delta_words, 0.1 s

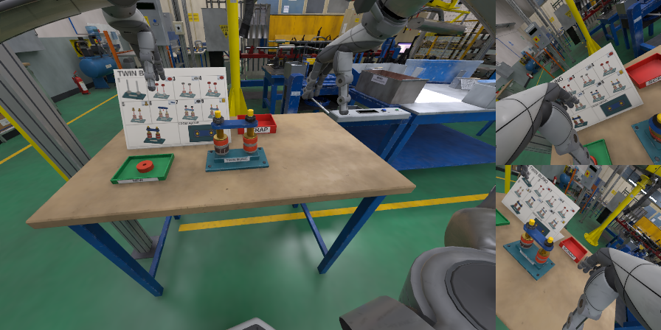R 180 126 405, 0 100 0, -30 0 95, 104, tips 9 -10 133, 25 112 135, 7 113 135, -11 113 131. L -241 97 484, 0 100 0, 30 0 -95, 104, tips 9 10 133, 25 -112 135, 6 -113 135, -11 -113 131. Base. Camera 372, 0 62 78, 100 0 0

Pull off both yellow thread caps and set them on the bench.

R down 1 away 2 tipaway 0 L down 2 away 2 tipaway 0 B469522462
